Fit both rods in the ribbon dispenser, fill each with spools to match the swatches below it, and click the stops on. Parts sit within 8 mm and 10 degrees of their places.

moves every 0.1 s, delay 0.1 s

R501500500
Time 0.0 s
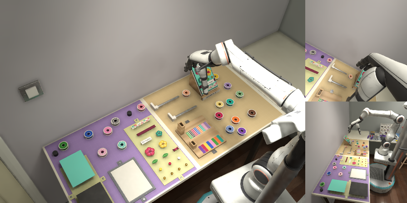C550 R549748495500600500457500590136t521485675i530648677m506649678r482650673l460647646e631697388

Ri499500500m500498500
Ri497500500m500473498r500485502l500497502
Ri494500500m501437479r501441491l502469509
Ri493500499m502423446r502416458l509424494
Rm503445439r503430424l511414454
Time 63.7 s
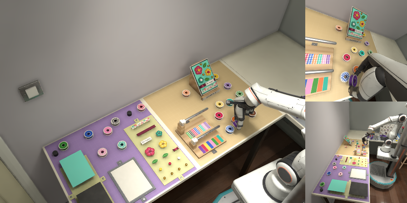C550 R607813481499596472504528596025t522534676i521597678m509564590r486560580l469560572e655698386

R493497505497494518500
R493498504497494518500
R492500504497494517500
R492502503497494517500
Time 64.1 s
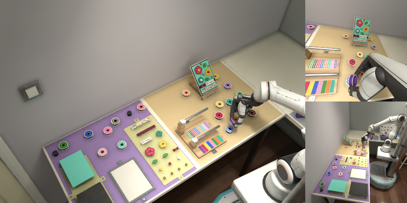C550 R602811483478591466486531594025t522534676i521597678m509564590r486560580l469560572e652697385

R491503502497494518500
R491504501496494518500
R491505501496494518500
R491507501496494518500
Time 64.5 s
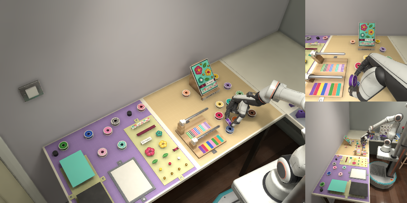C550 R597812483460582459469530590025t522534676i521597678m509564590r486560580l469560572e648696393

R491508500497493518500
R492509499496493518500
R493509498496494517500
R494508498497495515500
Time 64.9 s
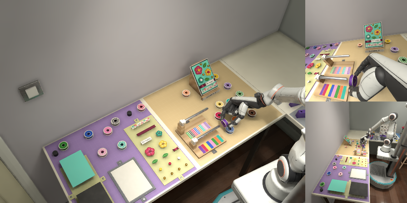C550 R593814483445568451453524585025t522534676i521597678m509564590r486560580l469560572e647696410

R496506498498497511500
hold
R500500499499500502500
R500499499
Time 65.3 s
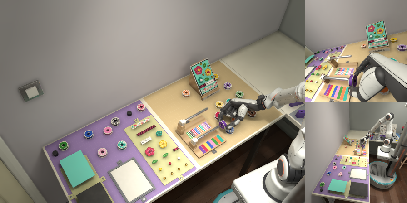C550 R591816483439559447447519583025t522534676i521597678m509564590r486560580l469560572e648698423

hold
hold
hold
R500500499
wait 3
R496498498501499499500
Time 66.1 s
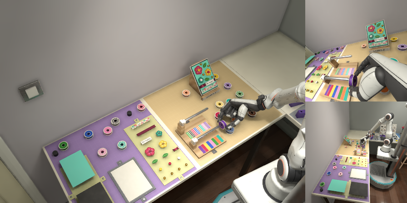C550 R591816483439559447447519583025t522534676i521597678m509564590r486560580l469560572e648699423

R493496497501498499500
R490497495
R489499493t500508499i501492499m500500499
R488500491t500503500i500497500m500500499
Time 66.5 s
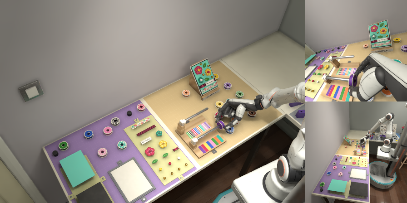C550 R587815481441560446445519582025t522534676i521597678m509564590r486560580l469560572e647698422

R488499491t500499500i500501500m500500501
R490499493t500498500m500500501
R494499495t500498500i500502500
R498500498t500498500i500502500
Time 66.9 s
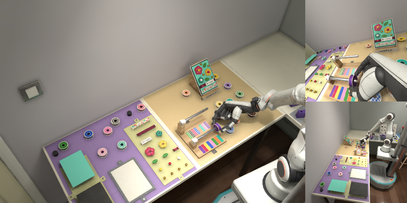C550 R583815478441560446445519582028t521532677i521599678m509564590r486560580l469560572e646698419

Rt500496500i500506500m500499502r500499502l500499502
Rt500497500i500504500m500499507r500498506
Rm500499508r500498505l501497507
R501499500m500500509r500498509l501498504
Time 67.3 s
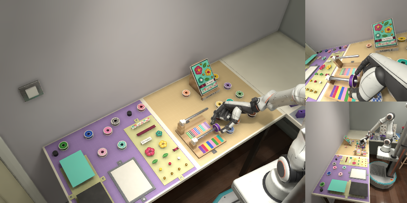C550 R582815478440560446446519582033t521529677i521604679m509563595r486559584l469559574e646697419

R505497503m500499508l501498507
R509494507m500498505r500499506l501499506
R514491511m500500503l501499506
R518489514501500499500m500500502r500500503l500500503
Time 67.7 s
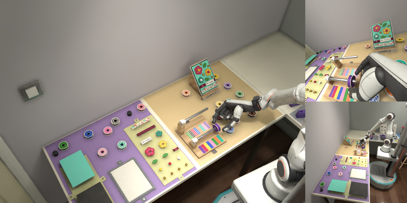C550 R585814480440560447446519582032t521529677i521604679m509561603r486557592l470556583e646697419

R517489515503501494500l500500501
R512490513505502489500
R508491512507502485500
R505493512508503483500
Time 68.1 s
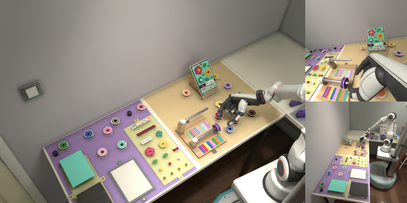C550 R592810486446569451450520584032t521529677i521604679m509561605r486557594l470556585e647697414

R503495512509503483500
R501497511509503483500
R499498510509503483500
R497500510509504483500
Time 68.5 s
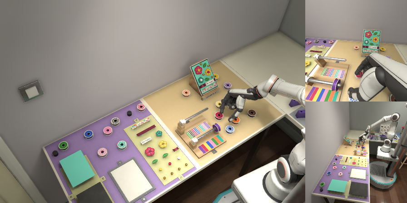C550 R594809492464585462459522589032t521529677i521604679m509561605r486557594l470556585e646696403

R495501510509504483500
R494502509509503484500
R493502508508502484500
R493503506508502485500
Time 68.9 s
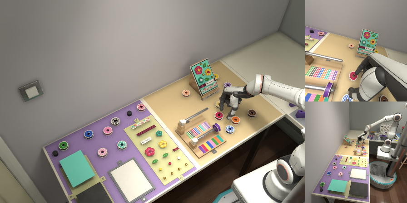C550 R593811497485595475470520593032t521529677i521604679m509561605r486557594l470556585e648696398

R493505506508503485500
R493506505507503486500
R492506505507503485500
R492506504508503484500
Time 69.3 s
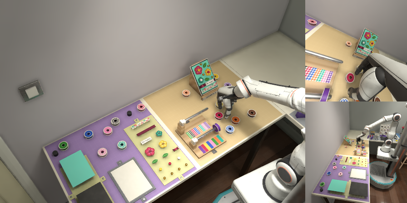C550 R592813500505599485478516596032t521529677i521604679m509561605r486557594l470556585e647696401

R492507504509503483500
R492507504509503483500
R493507503508503483500
R494507501508503483500
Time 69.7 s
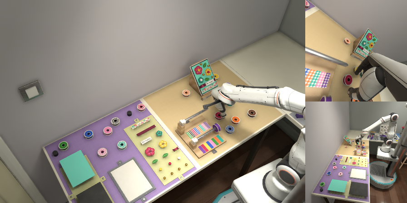C550 R589815503529596497485508599032t521529677i521604679m509561605r486557594l470556585e641696408

R496506500507503484500
R497505500506503488500
R499503499504502492500
hold
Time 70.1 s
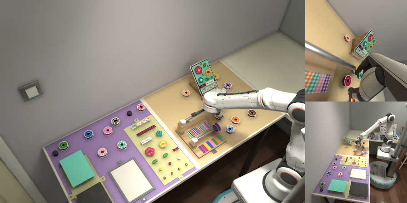C550 R588817504548588504491500600032t521529677i521604679m509561605r486557594l470556585e630698415

hold
R502500500
hold
hold
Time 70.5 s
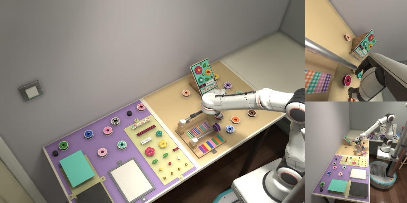C550 R588817504549587505491500600032t521529677i521604679m509561605r486557594l470556585e629699416

hold
R502499500
hold
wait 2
R501506500
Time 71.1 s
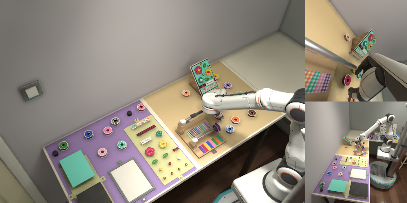C550 R588817504549587504491500600032t521529677i521604679m509561605r486557594l470556585e629699416

R501513500500500499500
R502517500
R501517499t500503500i500495500
R501513499t500506500i500493500
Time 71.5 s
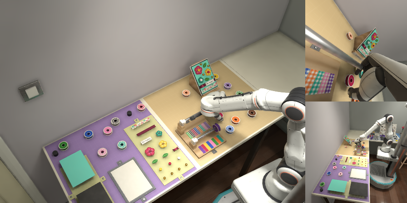C550 R589823504550586504491500600032t521529677i521604679m509561605r486557594l470556585e626700418

R501509499i500492500
Rt500505500i500492499
R501500500t500501500i500496499
Rt501505499i501493498m500500498r500500498l501500498
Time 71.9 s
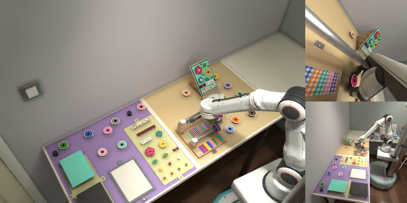C550 R589826504550586504491500600025t521533677i521597679m509561605r486557594l470556585e624701420

Rt501510498i501491498m500499495r500500496l501501496
Rt501511498i501490498r500500496
R501494500t501512498i501490498m500500495r500500496l501501496
R501488499500500501500m500500495r500500496l501501497
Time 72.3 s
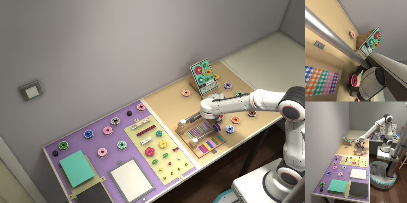C550 R589826504550586504491500600023t521534677i522596678m509561600r486557590l470556581e624701420

R503485499497499506500r500500496l500501497
R505486498495498511500m500500496r500501496l500501497
R507486498493498515500m500500496r500501496l500501497
R508487496492498516500
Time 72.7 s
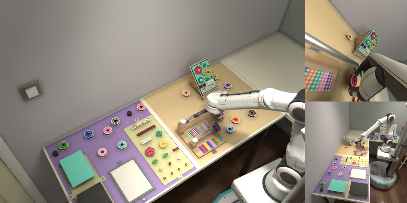C550 R589821503540591501489504599023t521534677i522596678m509561595r486557585l470558577e631698416

R508488496492497517500m500501497r499501496l500501497
R509489495493497517500
R509490494493498517500m500502498r499501497l500501498
R509492494492498517500
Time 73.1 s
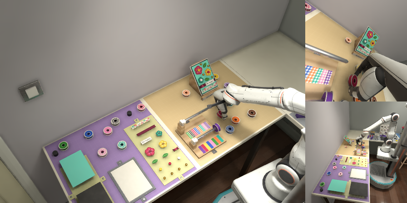C550 R591817501517598491483512598024t521534677i521596678m509562591r486558581l469559573e643696406

R509493494493498515500m500502498r500502499l500500499
R508494494493498514500
R508496493493498514500
R508497494493499515500
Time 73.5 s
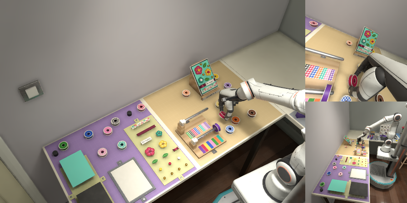C550 R593814497495598481476517595025t521534677i521596678m509564589r486560580l469559572e648696399

R508498493493499515500
R507498492492498515500
R506499491492497516500
R505500490492497517500
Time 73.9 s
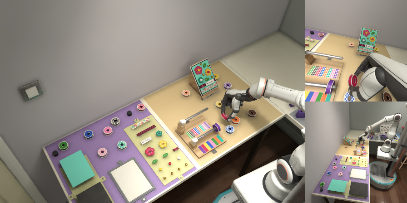C550 R595813493474592471469521593025t521534677i521596678m509564589r486560580l469559572e648696397

R504501490492497517500
R502503490491497517500
R500504490491498517500
R499505490492498517500
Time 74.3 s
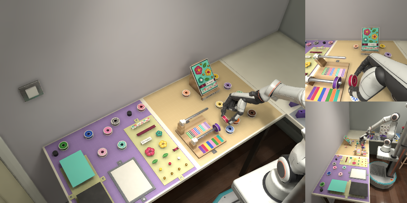C550 R594813488454579459459522589025t521534677i521596678m509564589r486560580l469559572e646696404

R498506490492497517500
R497508491491497517500
R496508492492497516500
R496506494494498513500
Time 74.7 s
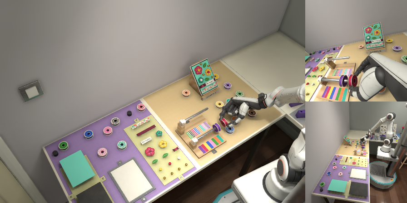C550 R592814484438560449450520584025t521534677i521596678m509564589r486560580l469559572e647697418

R497504496495499508500
R499502498497500504500
hold
hold
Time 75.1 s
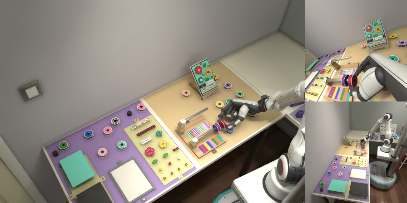C550 R591815483433550446447519583025t521534677i521596678m509564589r486560580l469559572e649700429

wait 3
R499500500
hold
hold
R500499499
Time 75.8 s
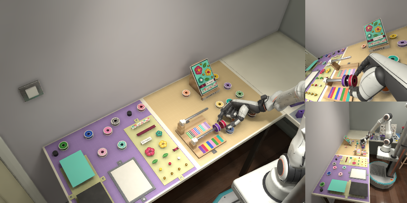C550 R590815483433550445447519583025t521534677i521596678m509564589r486560580l469559572e649700429

hold
R499500499500499500500
R496501499500497501500
R493501498500497501500
R491501495499498501500
R490500493t501507499i500494499
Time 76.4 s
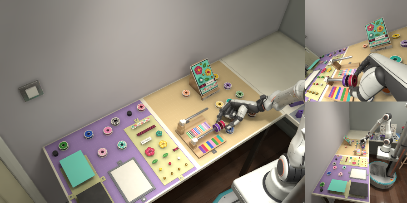C550 R589816482434549443445519581025t521534677i521596678m509564589r486560580l469559572e648701431

R489500491t500502500i500499500
R488499491t500499500i500501500
R491499493t500499500i501501500
R495499496t500498500i500502500
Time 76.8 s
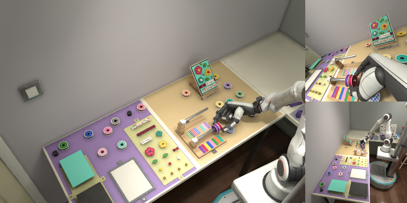C550 R584816479434549442444519580026t521533677i521597678m509564589r486560580l469559572e647700429

Rt500497500i500502500
Rt500495500i500506500m500499504r500499502l500499502
Rt500497500m500499508r500496505l501496504
Rm500499508r500498508l500499506
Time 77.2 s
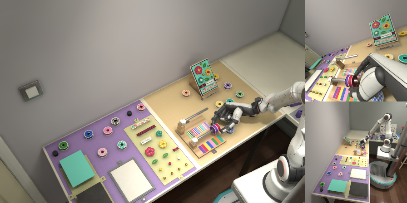C550 R582816478434549442444519580031t521530677i521601678m509564590r486560580l469559573e646700429

Rm499500509r500499506l501499504
R504498502m499499508r500500504l500501505
R508496506t501501500m500499507r500500503
R513493510m500500503r500500503l500500504
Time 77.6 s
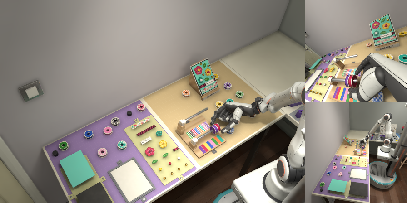C550 R583816478434549443444519581034t521528677i522605678m509562601r486557588l469557579e647700429

R517491513m500500502r500500503
R520488522503500498500r500500503
R521485531506499495500r500500503l501499501
R520483539508498493500l501499501
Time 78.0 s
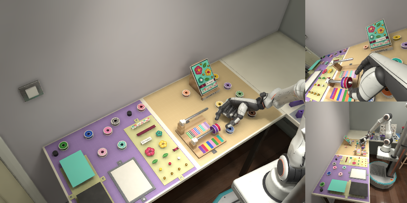C550 R590812485434550444445519581033t521529677i522605678m509562605r486557592l469557583e649700429

R520483544509498492500l501499501
R519484547509498491500l501499501
R518484549510498491500
R515486549510498492500
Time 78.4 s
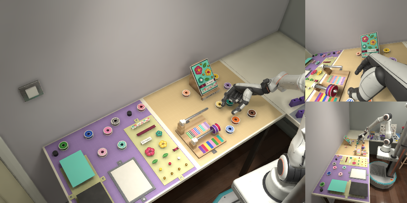C550 R599806504443564449444515582033t521529677i522605678m509562605r486557594l470556584e650701431

R513487550510498492500
R510490551510499492500
R508492551510499491500
R505495551510499491500
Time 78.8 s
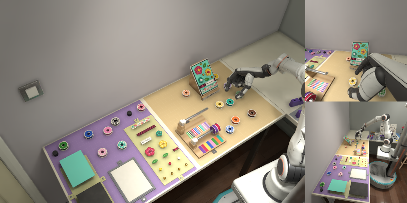C550 R606801527453577457443511582033t522529677i522605678m509562605r486557594l470555585e650704439

R501499552511498492500
R496505551511498492500
R491510550511499492500
R484515547511499492500
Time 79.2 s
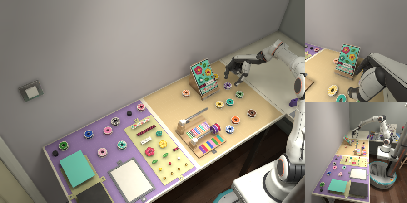C550 R608801550465588467442507581033t522529677i522605678m509562605r486557594l470555585e649711451

R477520544511499492500
R473523538511499491500
R472523534512499492500
R476518525511499493500
